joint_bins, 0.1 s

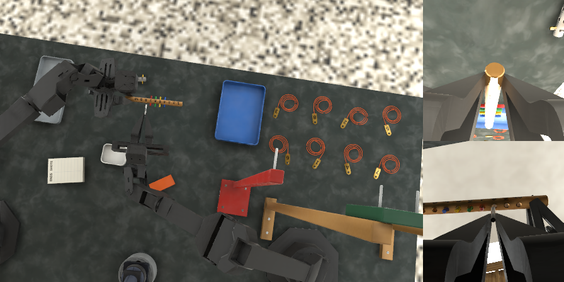R joints 71 47 77 -100 71 132, 433 16 111, 100 3 -4, -2 99 12, 4. L joints 38 37 59 20 69 -56, 481 62 118, 3 -42 -91, 100 2 2, 13. Camera 247 -185 965, 16 1 -99, 9 -100 0

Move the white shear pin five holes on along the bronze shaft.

128 128 128 128 128 128 13 128 128 128 128 128 128 34
